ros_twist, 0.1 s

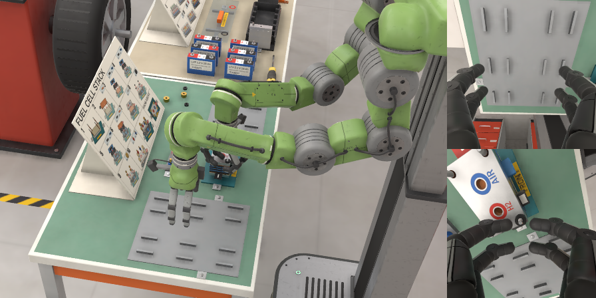R 435 60 72, -1 0 -100, -91 42 0, 20, tips 18 -18 131, 18 18 131, -18 17 131, -18 -18 131. L 507 271 121, 0 0 -100, 0 -100 0, 104, tips 18 60 147, 18 -60 147, -18 -60 147, -18 60 146. Base. Camera 298 1325 1296, 8 -73 -67, -99 -15 5

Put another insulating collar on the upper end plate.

right_twist: {linear: {x: 0.000, y: -0.001, z: 0.016}, angular: {x: 0.00, y: 0.00, z: 0.00}}
right_gripper: {position: 0.020}
right_thumb: {thumb_x: 0.000, thumb_y: 0.000, thumb_z: 0.000}
right_index: {index_x: 0.000, index_y: 0.000, index_z: 0.000}
right_middle: {middle_x: 0.000, middle_y: 0.000, middle_z: 0.000}
right_ring: {ring_x: 0.000, ring_y: 0.000, ring_z: 0.000}
left_twist: {linear: {x: 0.000, y: 0.000, z: 0.000}, angular: {x: 0.00, y: 0.00, z: 0.00}}
left_gripper: {position: 0.104}
left_thumb: {thumb_x: 0.000, thumb_y: 0.000, thumb_z: 0.000}
left_index: {index_x: 0.000, index_y: 0.000, index_z: 0.000}
left_middle: {middle_x: 0.000, middle_y: 0.000, middle_z: 0.000}
left_ring: {ring_x: 0.000, ring_y: 0.000, ring_z: 0.000}
cmd_vel: {linear: {x: 0.000, y: 0.000}, angular: {z: 0.00}}
